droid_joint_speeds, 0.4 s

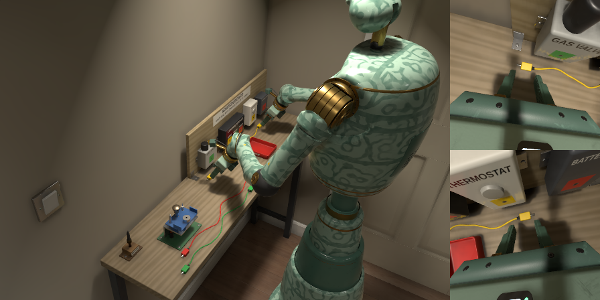R joints 26 21 -28 66 42 -61 23, 553 -270 897, 49 7 -87, 16 -99 1, 39. L joints 20 22 -44 86 27 -78 76, 476 187 899, 49 7 -87, 16 -99 1, 39. Torso joints 524. Base. Camera -382 1203 1982, 51 -63 -59, -77 -64 2

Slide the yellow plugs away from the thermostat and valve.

[0.21, -0.15, -0.06, -0.55, 0.00, 0.31, -0.26, 0.65, 0.11, -0.10, -0.06, -0.38, -0.09, 0.29, -0.10, 0.65, 0.000, 0.000, 0.000, 0.000]
